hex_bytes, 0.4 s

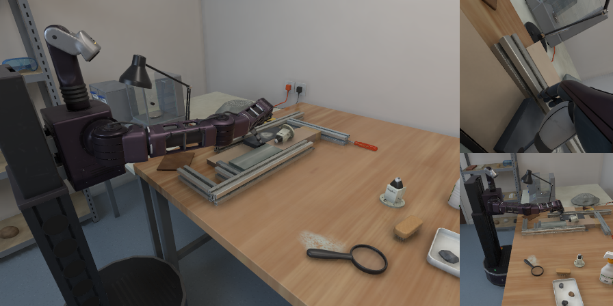R 83 493 1088, 22 95 20, -67 0 74, 81, tips 13 -13 102, 18 92 103, 2 95 103, -11 92 101, -24 90 84. Camera 552, -1 46 89, 100 3 0

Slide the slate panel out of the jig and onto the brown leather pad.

8117EF8EA7ED7EF7FC000800800800800800800800800800800800800800800800
